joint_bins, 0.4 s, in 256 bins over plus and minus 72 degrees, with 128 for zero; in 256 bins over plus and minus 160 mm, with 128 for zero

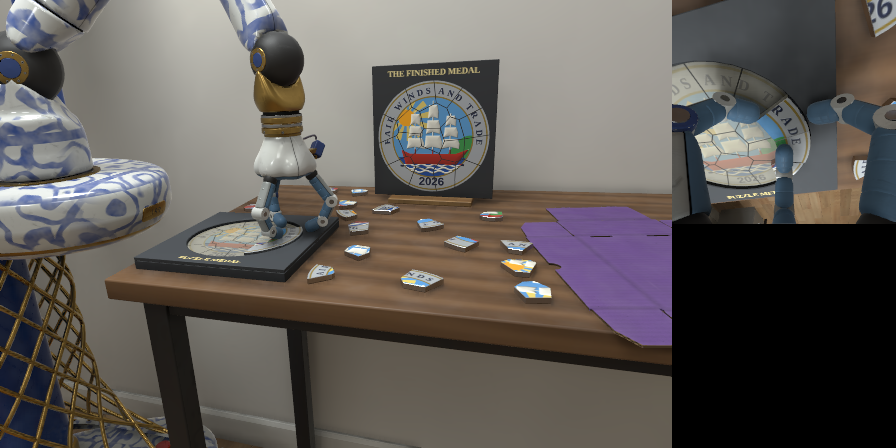R joints -31 40 -32 116 36 35 19, 471 32 20, 0 -1 -100, 72 -70 0, 47, tips 0 -32 133, 27 15 132, -26 16 132. Torso joints 540. Base. Camera 738 -608 246, -27 91 -30, 96 27 -5

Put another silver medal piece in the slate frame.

116 128 122 130 125 118 137 88 128 128 128 128 128 128 127 128 128 128 128 128 128
